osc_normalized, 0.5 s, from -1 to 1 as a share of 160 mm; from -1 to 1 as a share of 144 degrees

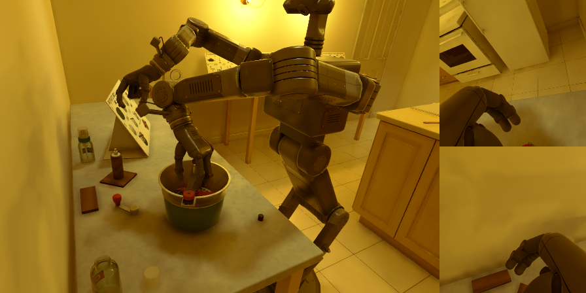R 588 -129 329, 33 40 -86, 78 -63 0, 46, tips 15 16 124, 23 77 126, 6 78 125, -10 40 66, -22 39 60. L 513 181 214, 12 5 -99, 45 -89 1, 39, tips 18 -20 124, 23 -74 125, 5 -74 125, -10 -42 57, -22 -41 52. Base. Camera 722 721 584, -43 -80 -43, -89 45 5

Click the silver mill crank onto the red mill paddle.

[0.165, 0.457, -0.607, -0.093, 0.038, 0.189, 0.18, 0.000, 0.013, 0.000, 0.000, -0.013, 0.000, 0.000, -0.012, 0.000, 0.000, 0.000, -0.006, 0.000, 0.000, 0.000, 0.028, 0.252, 0.495, 0.036, -0.141, -0.141, 0.08, -0.005, -0.006, 0.000, 0.000, 0.000, 0.000, 0.000, 0.000, 0.000, 0.001, 0.008, 0.037, 0.002, 0.005, 0.041, 0.000, 0.000, 0.000]
